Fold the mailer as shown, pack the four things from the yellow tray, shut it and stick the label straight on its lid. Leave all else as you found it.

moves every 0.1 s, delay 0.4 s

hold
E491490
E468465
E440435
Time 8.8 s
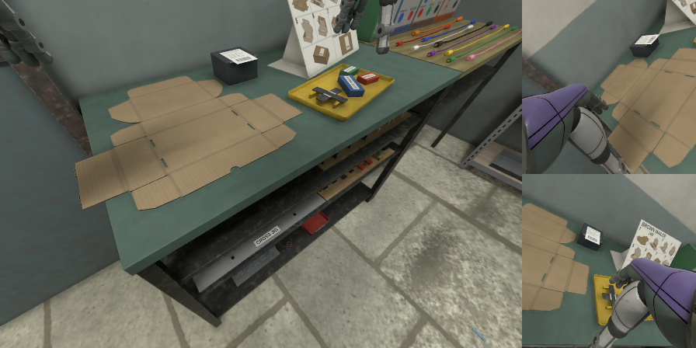C548 R539523347500600500474500597096t515488623i521606624m504606625r487607622e599517293 L434521304500600500526500403096t515512623i521394624m504394625r487393622e385504238 E485548

E420414
E419413
E439434
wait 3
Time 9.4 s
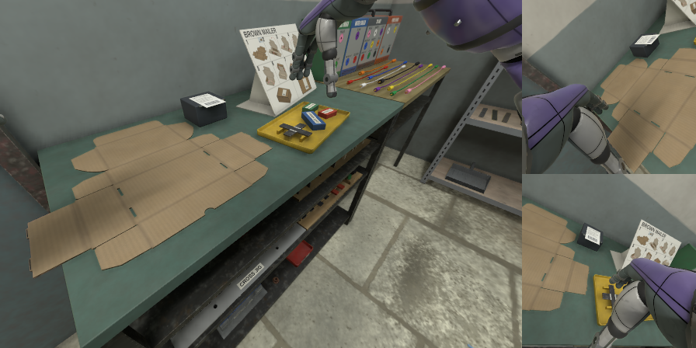C537 R516527350500600500457500590096t515488623i521606624m504606625r487607622e586521308 L421525289500600500543500410096t515512623i521394624m504394625r487393622e386508215 E475536

hold
hold
hold
hold
B500498502
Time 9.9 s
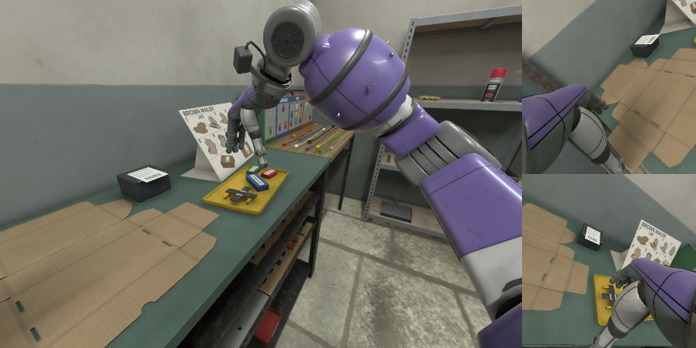C523 R491532350500600500439500579096t515488623i521606624m504606625r487607622e567526323 L410531270500600500561500421096t515512623i521394624m504394625r487393622e391514190 E463523

B498495505
B497489510
B496484515
B495478521
B493474524
B492470528
B492467531
B491465533
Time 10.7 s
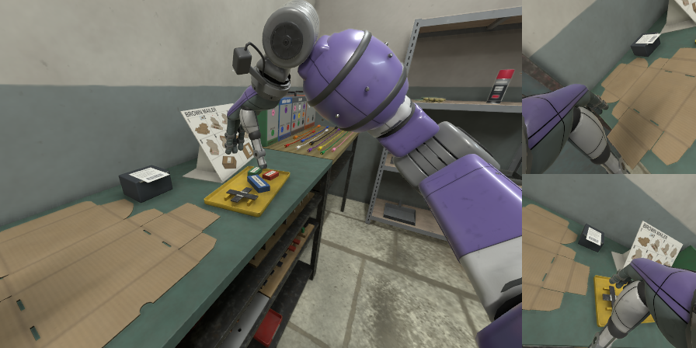C523 R490532350500600500439500579096t515488623i521606624m504606625r487607622e567526323 L410531270500600500561500421096t515512623i521394624m504394625r487393622e391514191 E462523

B491463535
B490461537
B490460538
B491461536
B491461537
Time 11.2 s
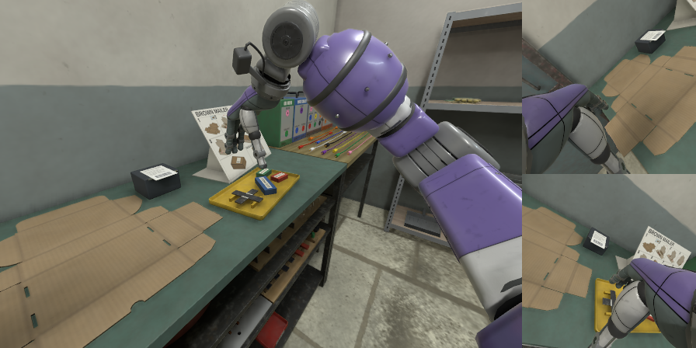C523 R490532350500600500439500579096t515488623i521606624m504606625r487607622e567526323 L410531270500600500561500421096t515512623i521394624m504394625r487393622e391514190 E462523

B491464534
B491466532
B492470529
B493473526
B495478521
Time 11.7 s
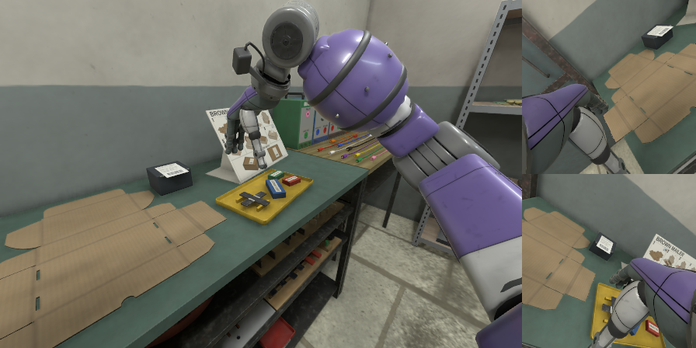C523 R490532350500600500439500579096t515488623i521606624m504606625r487607622e567526323 L410531270500600500561500421096t515512623i521394624m504394625r487393622e391514190 E462523

B496482516
B497488511
B498493507
hold
hold
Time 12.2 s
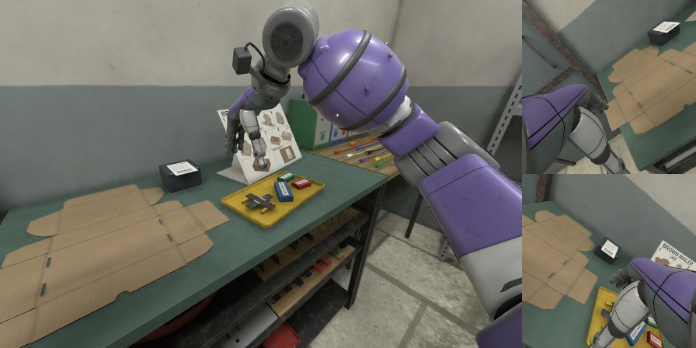C523 R490532350500600500439500579096t515488623i521606624m504606625r487607622e567526323 L410531270500600500561500421096t515512623i521394624m504394625r487393622e391514190 E462523

hold
E507502
E528508
E561516
E595524
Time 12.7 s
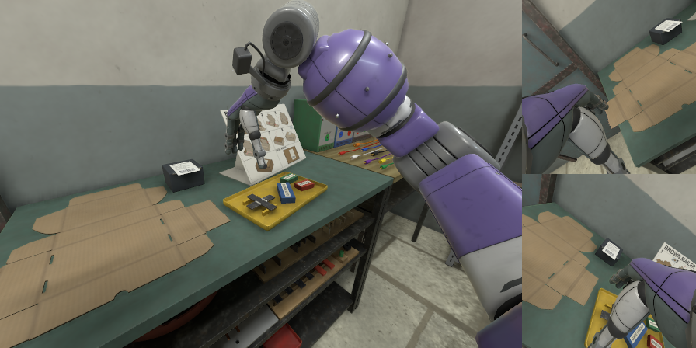C523 R490532350500600500439500579096t515488623i521606624m504606625r487607622e567526323 L410531270500600500561500421096t515512623i521394624m504394625r487393622e391514190 E462523

E620530
E628532
E619530
E594524
E559515
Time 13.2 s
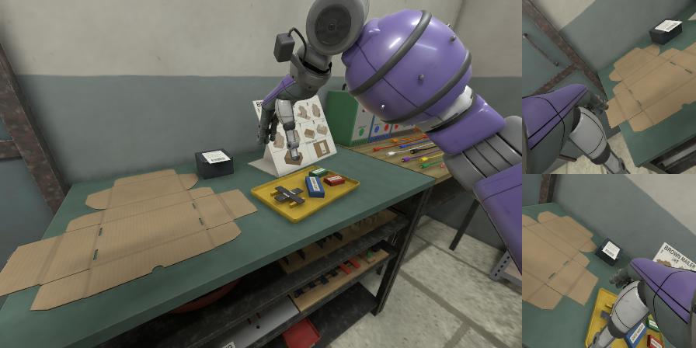C526 R514531349500600500455500589096t515488623i521606624m504606625r487607622e584525308 L420529286500600500545500411096t515512623i521394624m504394625r487393622e386512212 E473526

hold
hold
hold
hold
hold
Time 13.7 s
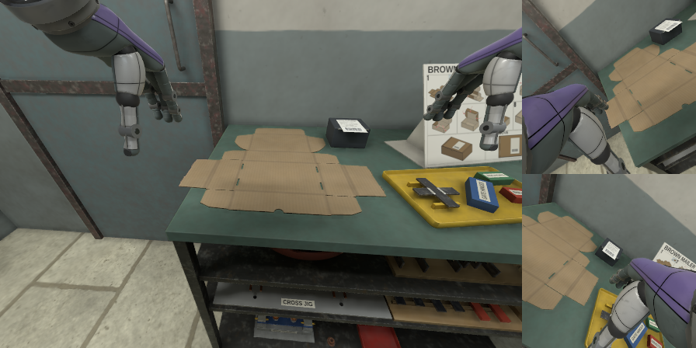C534 R577528323500600500510500600096t515488623i521606624m504606625r487607622e614522251 L464526320500600500490500400096t515512623i521394624m504394625r487393622e395509275 E506534

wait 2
R498501500500500501500
R495503501499500504500
R490505503498501508500
R484507504497501512500
R479508505496502516500e498501503
R474510505494503520500e498502504
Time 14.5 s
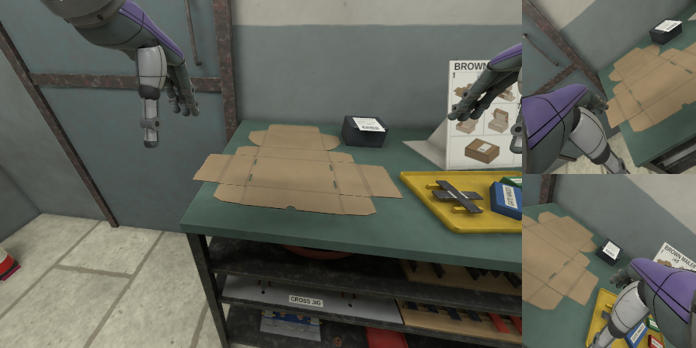C535 R580528321499600500513500599096t515488623i521606624m504606625r487607622e615522247 L467526321500600500487500401096t515512623i521394624m504394625r487393622e397509279 E508535

R469510505492504524500e497505507
R464510506489506528500e497507508
R462506506487508531500e497507507
R460503506484510535500e497509507
R459499507480512539500e496512509
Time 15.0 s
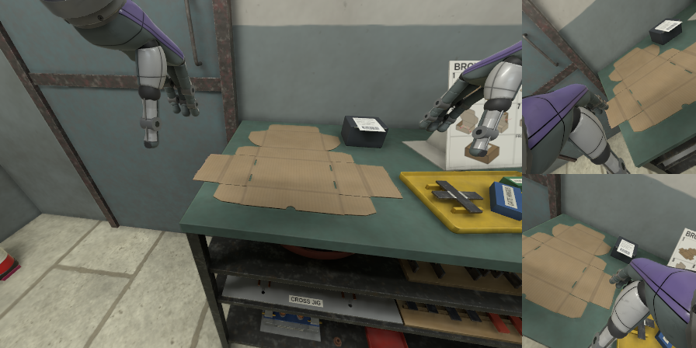C535 R569532322472596493515512598096t515488623i521606624m504606625r487607622e614523249 L467526321500600500487500401096t515512623i521394624m504394625r487393622e397509279 E508535

R460494510475514541500e495512509
R464489513471516542500e494512511
R467484518466518545500e494512510
R474482525461520547500e493515511
R482477533457521549500e492515511
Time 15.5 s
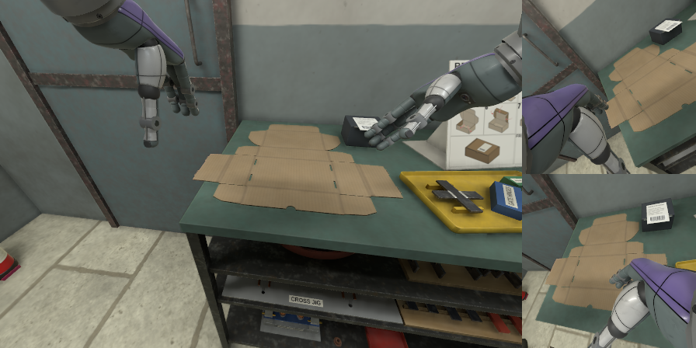C535 R547532325421558480513548587096t515488623i521606624m504606625r487607622e612527253 L467526321500600500487500401096t515512623i521394624m504394625r487393622e397509279 E508535

R491476541452521551500e491515512
R500477549450520551500e490513512
R506477559446520555500e486511517
R511480565445519557500e484509517
R514485568445518557500e481504520
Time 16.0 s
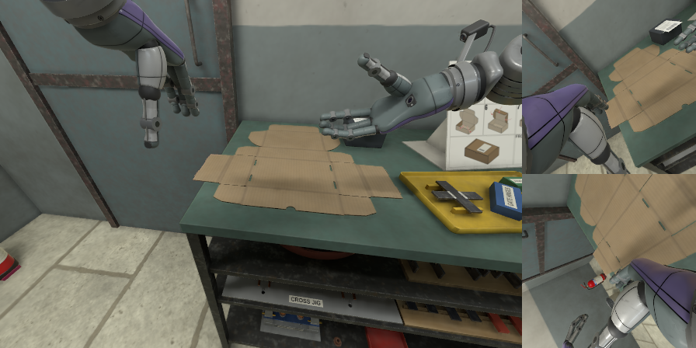C535 R532520339404472502475589538096t515488623i521606624m504606625r487607622e609534259 L467526321500600500487500401096t515512623i521394624m504394625r487393622e397509279 E508535

R515491566446517557500e479499521
R511496559451516553500
R507503550456516548500
R503508542459516544500
R501511533463517539500
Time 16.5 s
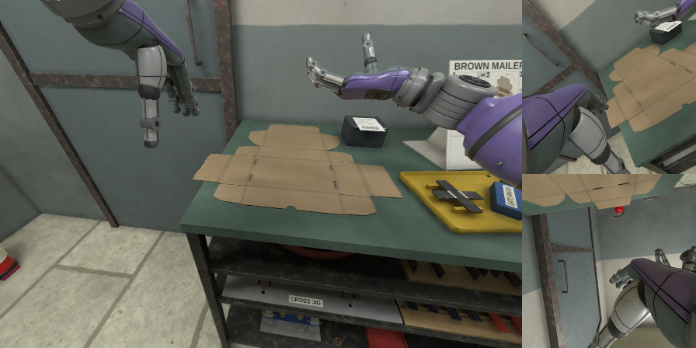C535 R539508373469443576407535489096t515488623i521606624m504606625r487607622e601538268 L467526321500600500487500401096t515512623i521394624m504394625r487393622e397509279 E508535

R500513524468517533500
R500516516471518526500
R501518509473519520500
R502518502475519514500
R504519497476518511500e480493510
